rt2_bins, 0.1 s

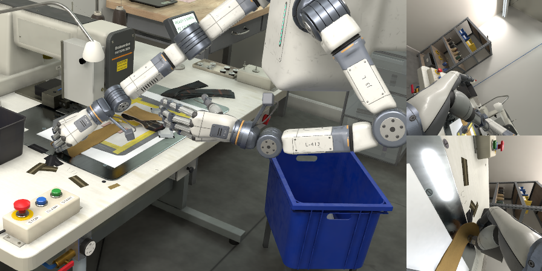R 625 -172 18, 53 -45 -72, 62 78 -3, 0, tips 15 35 125, 17 49 125, 6 44 66, -10 41 59, -21 41 54. L 329 94 281, 42 -90 13, -90 -43 -4, 96, tips 15 12 123, 21 -106 124, 4 -106 125, -13 -107 122, -28 -104 102. Camera 583 1324 813, -22 -87 -44, -98 20 9

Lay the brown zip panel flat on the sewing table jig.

0 128 128 128 128 128 128 255 128 126 128 128 130 129 128 128 129 128 128 128 128 128 128 128 128 128 128 128 128 0 128 128 128 128 128 128 128 128 128 128 128 128 128 128 128
